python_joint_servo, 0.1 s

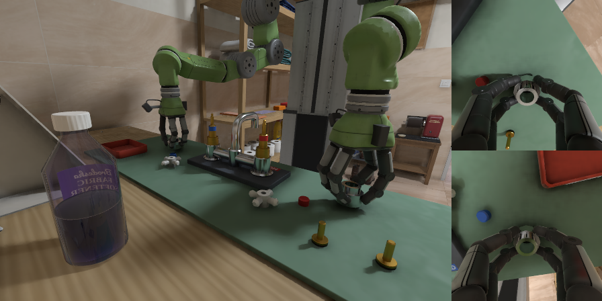R joints 9 -22 80 38 140 119 -128, 482 -262 34, -1 0 -100, -19 -98 0, 21, tips 19 -18 145, 18 19 145, -18 17 145, -18 -18 145. L joints 10 -15 63 54 134 129 78, 486 270 34, -1 0 -100, -70 71 1, 20, tips 19 18 145, 18 -18 145, -18 -18 145, -18 18 145. Torso joints 818. Base. Camera 911 328 228, -73 -62 -30, -65 76 0
right.servo_j([0.161, -0.385, 1.403, 0.657, 2.442, 2.072, -2.239])
right.gripper.move(0.021)
right.move_thumb(0.019, -0.018, 0.145)
right.move_index(0.018, 0.019, 0.145)
right.move_middle(-0.018, 0.017, 0.145)
right.move_ring(-0.018, -0.018, 0.145)
left.servo_j([0.178, -0.257, 1.095, 0.948, 2.333, 2.251, 1.366])
left.gripper.move(0.020)
left.move_thumb(0.019, 0.018, 0.145)
left.move_index(0.018, -0.018, 0.145)
left.move_middle(-0.018, -0.018, 0.145)
left.move_ring(-0.018, 0.018, 0.145)
torso.move(0.818)
base.move(0.000, 0.000, 0.000)

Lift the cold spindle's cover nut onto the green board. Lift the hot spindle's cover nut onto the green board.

right.servo_j([0.159, -0.391, 1.387, 0.670, 2.455, 2.048, -2.223])
right.gripper.move(0.006)
right.move_thumb(0.018, 0.004, 0.134)
right.move_index(0.020, -0.016, 0.125)
right.move_middle(-0.016, -0.015, 0.127)
right.move_ring(-0.016, 0.015, 0.127)
left.servo_j([0.175, -0.254, 1.073, 0.959, 2.350, 2.224, 1.386])
left.gripper.move(0.005)
left.move_thumb(0.018, -0.005, 0.134)
left.move_index(0.021, 0.015, 0.127)
left.move_middle(-0.015, 0.016, 0.127)
left.move_ring(-0.015, -0.016, 0.127)
